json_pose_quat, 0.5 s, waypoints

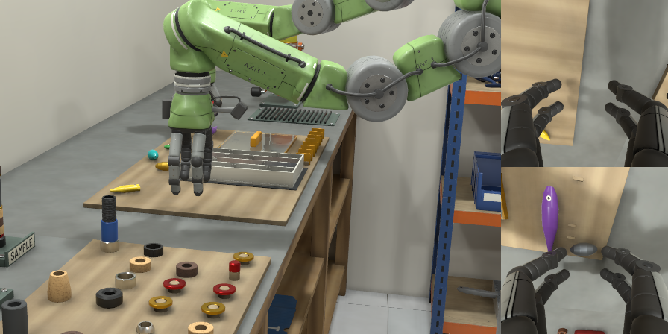R 645 -426 832, 2 -5 -100, 100 10 1, 47, tips 18 -31 146, 18 31 147, -18 31 147, -18 -31 147. L 544 235 870, 0 0 -100, 0 100 0, 63, tips 18 40 146, 18 -40 146, -18 -39 146, -18 39 146. Base. Camera 320 1562 1262, 9 -96 -26, -99 -10 3
{"right": {"position": [0.645, -0.426, 0.832], "rotation": [0.025, 0.671, 0.741, -0.014], "gripper": 0.047, "thumb": [0.018, -0.031, 0.146], "index": [0.018, 0.031, 0.147], "middle": [-0.018, 0.031, 0.147], "ring": [-0.018, -0.031, 0.147]}, "left": {"position": [0.544, 0.235, 0.870], "rotation": [0.002, 0.001, 1.000, 0.000], "gripper": 0.063, "thumb": [0.018, 0.040, 0.146], "index": [0.018, -0.040, 0.146], "middle": [-0.018, -0.039, 0.146], "ring": [-0.018, 0.039, 0.146]}, "base": [0.000, 0.000, 0.000]}

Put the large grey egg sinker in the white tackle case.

{"right": {"position": [0.644, -0.427, 0.824], "rotation": [0.026, 0.671, 0.741, -0.014], "gripper": 0.040, "thumb": [0.018, -0.026, 0.146], "index": [0.018, 0.026, 0.147], "middle": [-0.018, 0.026, 0.147], "ring": [-0.018, -0.026, 0.147]}, "left": {"position": [0.543, 0.235, 0.870]}}
